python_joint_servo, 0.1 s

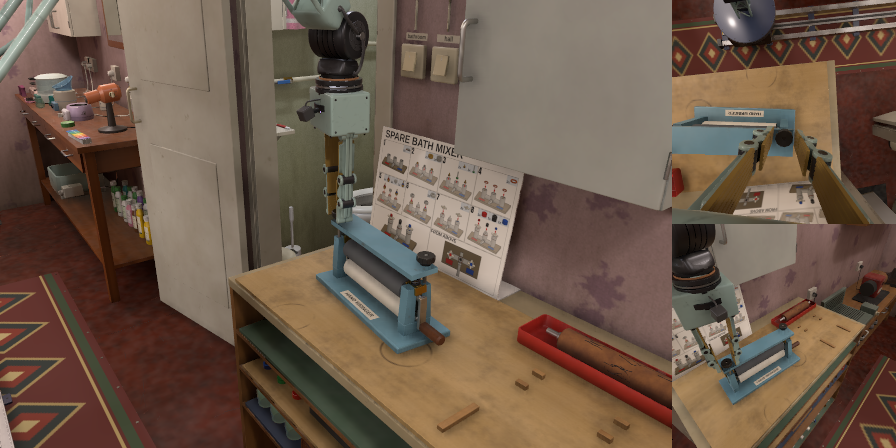R joints -14 39 95 0 46 -149, 821 196 188, 0 0 -100, 29 96 0, 42. Torso joints 164. Base. Camera 151 -632 591, 58 72 -38, 78 -62 0
arm.servo_j([-0.243, 0.679, 1.656, 0.000, 0.802, -2.608])
arm.gripper.move(0.042)
torso.move(0.164)
base.move(0.000, 0.000, 0.000)

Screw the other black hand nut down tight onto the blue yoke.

arm.servo_j([-0.243, 0.679, 1.657, 0.000, 0.802, -2.604])
arm.gripper.move(0.002)
